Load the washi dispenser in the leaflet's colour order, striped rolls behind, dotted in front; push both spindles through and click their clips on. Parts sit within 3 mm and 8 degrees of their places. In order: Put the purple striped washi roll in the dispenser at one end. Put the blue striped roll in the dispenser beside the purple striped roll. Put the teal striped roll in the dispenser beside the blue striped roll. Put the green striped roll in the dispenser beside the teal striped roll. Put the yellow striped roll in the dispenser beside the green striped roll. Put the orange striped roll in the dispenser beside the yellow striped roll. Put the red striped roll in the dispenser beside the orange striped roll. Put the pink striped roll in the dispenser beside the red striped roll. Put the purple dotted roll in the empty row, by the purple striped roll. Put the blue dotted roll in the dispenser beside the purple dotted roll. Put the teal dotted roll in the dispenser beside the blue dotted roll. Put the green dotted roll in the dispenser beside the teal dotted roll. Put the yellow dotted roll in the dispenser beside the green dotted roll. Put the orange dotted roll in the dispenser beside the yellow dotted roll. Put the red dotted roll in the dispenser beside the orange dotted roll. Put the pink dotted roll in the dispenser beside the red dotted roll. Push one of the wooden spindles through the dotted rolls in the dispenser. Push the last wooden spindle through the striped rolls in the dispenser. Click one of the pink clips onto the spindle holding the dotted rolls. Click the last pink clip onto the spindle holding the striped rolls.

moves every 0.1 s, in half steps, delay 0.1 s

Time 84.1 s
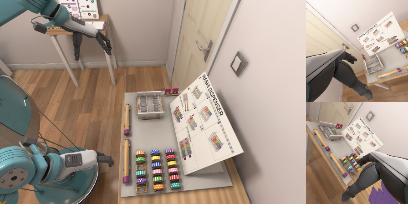C551 R458630286500600500592500538096t515488623i521606624m504606625e403619223 L450583375500600500408500462096t515512623i521394624m504394625e390548428

hold
Rm500498500
Ri498500500m500481499
Ri496500500m500456485
Ri495500500m501445462
Rm502460457
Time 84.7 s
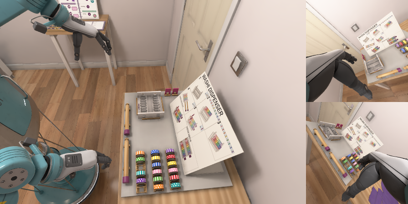C551 R458630286500600500592500538085t515488623i518605624m504571617e403619223 L450583375500600500408500462096t515512623i521394624m504394625e390548428

Ri498500500m502483470
hold
Rm500499494
Rm500500495
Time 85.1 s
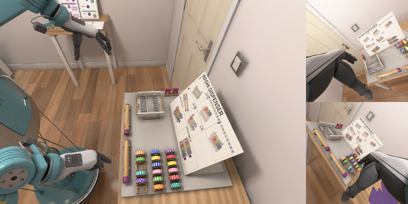C551 R458630286500600500592500538071t515488623i516605624m506543579e403619223 L450583375500600500408500462096t515512623i521394624m504394625e390548428

hold
Li501500500
Li502500500m501500500
Li502500500m502500500
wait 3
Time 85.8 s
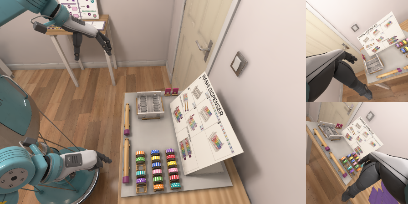C551 R458630286500600500592500538071t515488623i516605624m506544574e403619223 L450583375500600500408500462096t515512623i523394624m506394625e390548428

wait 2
B502502498
B509508491
B518515482
B526522474
B534529467
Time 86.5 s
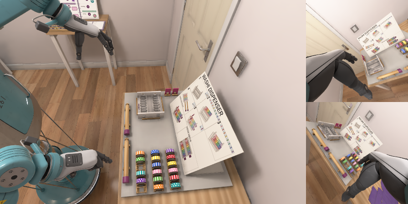C551 R459630288500600500594500535071t515488623i516605624m506544574e402619228 L455582377500600500406500465096t515512623i523394624m506394625e399548433

B540534461
B545537456
B549540452
B551541450
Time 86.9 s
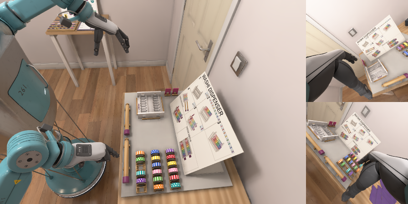C551 R464630294500600500597500525071t515488623i516605624m506544574e401619239 L469582383500600500403500475096t515512623i523394624m506394625e417548443

B550541450
B548540452
B546537455
B541534460
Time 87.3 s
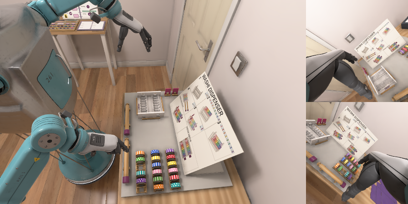C551 R472630301500600500600500508071t515488623i516605624m506544574e401619259 L492583388500600500400500492096t515512623i523394624m506394625e454548457

B535529466
B527523472
B519516480
B510509489
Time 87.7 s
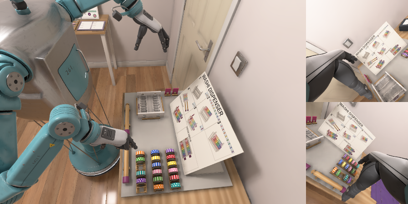C551 R478630305500600500600500499071t515488623i516605624m506544574e403619269 L507583389500600500400500502096t515512623i523394624m506394625e473548461

hold
hold
hold
hold
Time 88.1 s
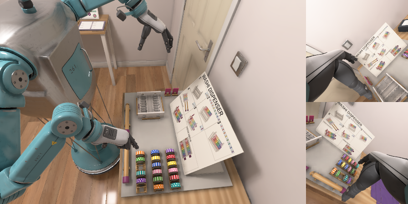C551 R478630305500600500600500497071t515488623i516605624m506544574e403619269 L508582389500600500400500503096t515512623i523394624m506394625e474548462

hold
hold
hold
hold
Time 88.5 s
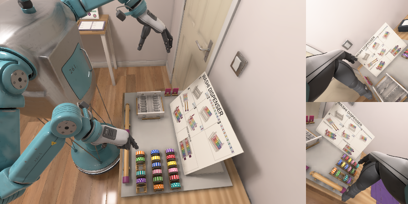C551 R479630305500600500600500497071t515488623i516605624m506544574e403619269 L508583389500600500400500503096t515512623i523394624m506394625e474548462

R500510500e499500494 L502510499e516546491
R500522500e496504486 L502524499e528596481
R502530499e497500479 L502532499e531618473
R503522498e495478471 L500522500e522606466
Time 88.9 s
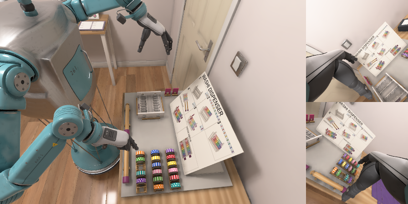C551 R479634305500600500600500497072t515488623i516606624m506544574e402619267 L508587389500600500400500503096t515512623i523394624m506394625e479564458

Re495466475 Le512574470
hold
hold
hold
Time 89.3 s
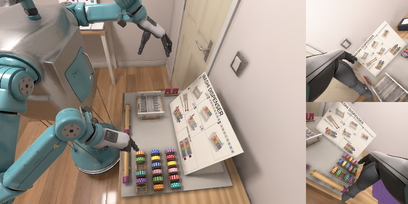C551 R479635305500600500600500497071t515488623i516605624m506544574e402615263 L508588389500600500400500503096t515512623i523394624m506394625e480573455

L500500500
R505502501t500504501i500496501 L500502504500502500500t500496501i500507501m500504500
R516508504500498500500t500510501i500491501 L501512518502506499500t500491501i500513501m500510500e498500524
R533516509t500511501i500488501 L504526539501510497500t500488501i501514501m500512500e492498562
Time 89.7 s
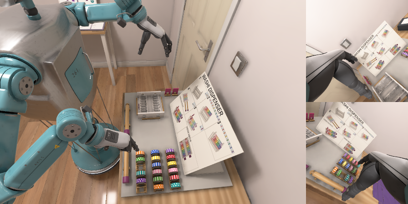C551 R480635305500600500600500498067t515490624i516602625m506544574e402615263 L508588390500600500400500504096t515510624i523399625m506396625e480573455

R551526516498496501500t500513500i500487500 L508542565501518497500t500487500i501511500m500512500e481492599
R563530521497496499500t500512500i500487500 L507554584502524496500t500488500i500511500m500512500e469502622
R567532523497496499500t500512500i500487500 L506560594502526496500t500488500i500511500m500512500e459524621
R567534523497496499500t500504500i500496500 L500564595502528496500t500487500i500511500m500512500
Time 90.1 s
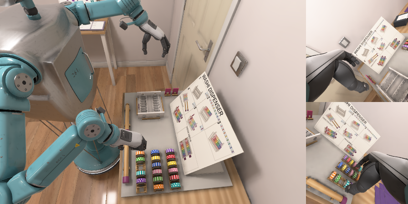C551 R491641308499600499600501500043t515506624i516585625m506544574e411616265 L509597404503600502402503518065t515494624i524416626m506412625e477573474

R568534521497496499500t500514499i500487499m500500498 L494562594502530496500t500489500i500512500m500512500
R568534521497496499500t500503500i500497500m500500499 L490562594504532495500t500490500i500512500m500512500
R568534521497496499500t500503500m500500501 L487562593503532494500t500491500i500513500m500512500
R566534522498496497500m500500501 L483564593503532494500t500490500i500506500m500512500
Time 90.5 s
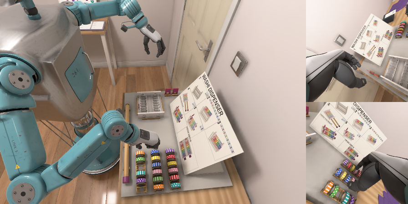C551 R507649313499600496600501503030t515515624i516577625m506544574e426624275 L508612426508600503409506542033t515479625i524433626m506430625e459584503

R566534522498496497500 L478564594504534495500t500490500i500505500m500505500
R568534521497496499500 L476562593504534495500t500496500m500504500
R568534521497496499500 L476562590503534494500m500501500
R565536520497496499500 L477560588503532494500t500496499i499503499m500504499
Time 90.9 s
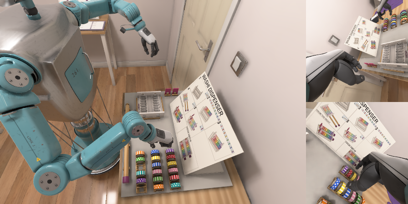C551 R521656318499600494600501506030t515515624i516578625m506544574e436627284 L503626446514599503423509563020t515471625i524437626m506437626e436586519

R558544517499496498500 L479552579502528496500t500499500i500500499m500501500
R545554513499496498500 L484542565502522496500t500498500
R526564508 L490530543502516496500i500499500
R511560503 L494516525501510497500
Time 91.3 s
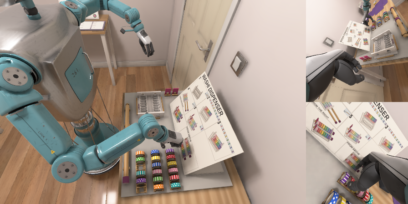C551 R531667321500600493600501509031t515515624i516578625m506544574e442629291 L500635460517598502435510575017t515469624i524438625m506438625e422583524

R502546499 L497506511
R499528498
hold
R500502500
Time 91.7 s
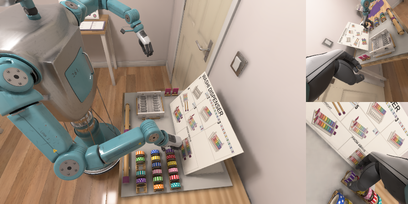C551 R531674320500600493600501509031t515515624i516578625m506544574e441631292 L499636461518598502436510576016t516469624i524438625m506438625e421583524

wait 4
L499502498
L499502498501500502500
hold
hold
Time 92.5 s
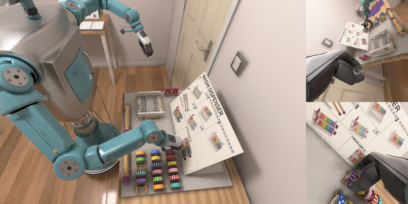C551 R531674321500600493600500509031t515515624i516578625m506544574e440631292 L499636461517599502436510576016t516469624i524438625m506438625e421583524

hold
R499514498
R499526498499500498500
R499530498
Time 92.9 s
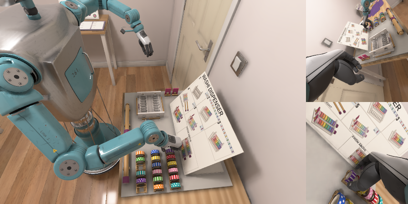C551 R531676320500600493600500509031t515515624i516578625m506544574e440632293 L499636461517599502436509576016t516469624i524438625m506438625e421583524

R500526500t500503500i500498500
R500518500t500509500i500492500
R500510500t500502500i500499500
R500504500t500506499i500495499m500500499
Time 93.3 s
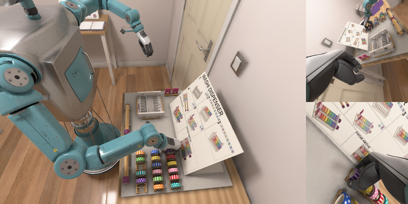C551 R531680320501600493600500509024t515520624i516574625m506544574e439633294 L499636461517599502436509576016t516469624i524438625m506438625e421583524

Rt501510498i501491498m500500497
Rt501513498i501487498
Rm500500497
R500496500t501512498i501488498m500500497
R500484500m500500497
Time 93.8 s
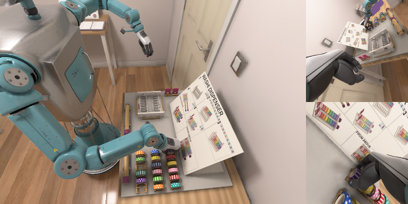C551 R531680320501600493600500509021t516522624i516572625m506544571e439633294 L499636461517599502436509576016t516469624i523438625m506438625e421583524

R500464500m500500497
R499438503t500512498m500500497
R497424511
R492438537m500500497
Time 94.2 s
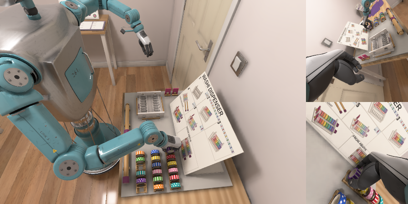C551 R531671321501600493600499509021t515522624i516572625m506544567e441631292 L499636461517599502436509576016t516469624i524438625m506438625e421583524

R485460566
R479482591 L500500500
R477494604501500502500m500501498
R475498607
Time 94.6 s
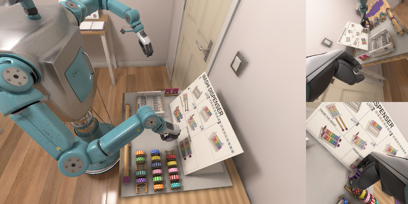C551 R527664335501600493600500509021t515522624i516572625m506544564e444633299 L499636461517599502436509576016t516469624i524438625m506438625e421583524

R476498609
R474500610
R474500610502500499500e517510564
R475498607
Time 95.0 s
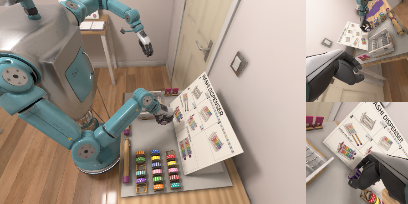C551 R523663356500600493600500509021t515522624i516572625m506545563e446636310 L499636461517599502436509576016t516469624i524438625m506438625e421583524

R477500599
R481504583501500502500
R486514559
R492532526
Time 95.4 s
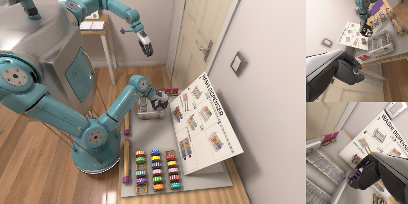C551 R518664378500600494600500509021t515522624i516572625m506545563e449637325 L499636461517599502436509576016t516469624i524438625m506438625e421583524

R496550498
R499546487
R501532486502500499500
hold
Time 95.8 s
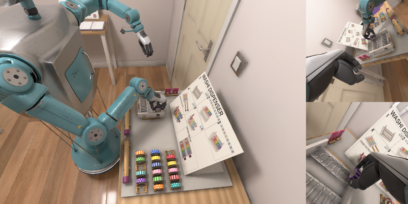C551 R517672378500600495600500509021t515522624i516572625m506545563e446640324 L499636461517599502436509576016t516469624i524438625m506438625e421583524

hold
R500500500
hold
hold
R500504496
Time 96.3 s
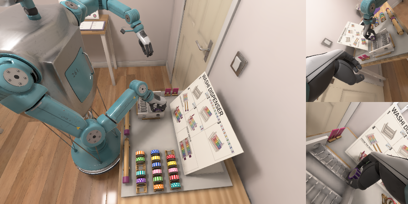C551 R517674378500600495600500509021t515522624i516572625m506545563e445640323 L499636461517599502436509576016t516469624i524438625m506438625e421583524

R499508494500498500500
R500510496
R501510497
R501514497
